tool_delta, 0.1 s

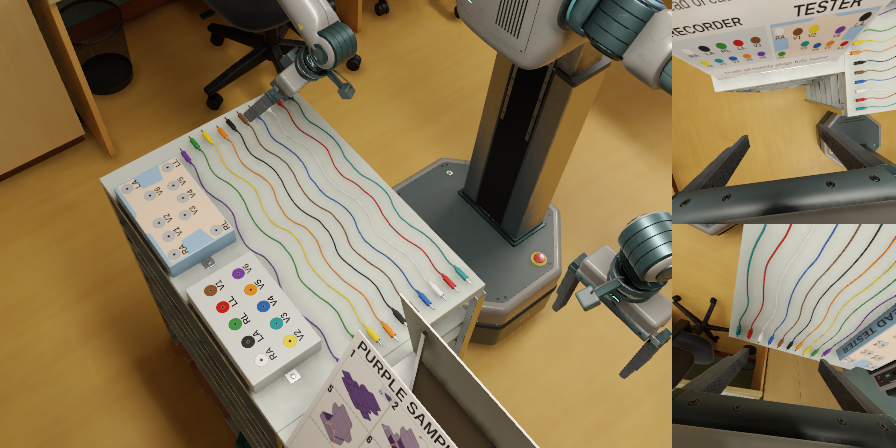R -137 1106 1071, -51 81 29, -59 -8 -80, 128. L 399 1011 475, 0 100 0, -59 0 81, 128. Base. Camera 1241, 0 83 56, 100 0 0

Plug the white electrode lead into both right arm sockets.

R466471515518487513500 L500500500500500500500 B500500500
